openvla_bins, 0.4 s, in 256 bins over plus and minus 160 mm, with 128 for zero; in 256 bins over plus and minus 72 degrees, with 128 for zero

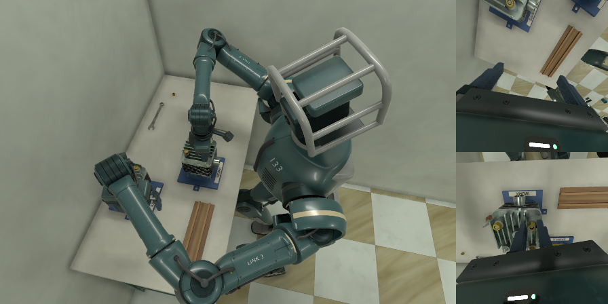R -81 7 970, -1 54 84, 0 84 -54, 21. L -256 154 777, -2 54 84, 100 -1 2, 110. Base. Camera 1016, 1 -54 -84

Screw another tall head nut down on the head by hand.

128 128 128 129 81 53 22 128 128 128 128 128 128 255 128 128 128
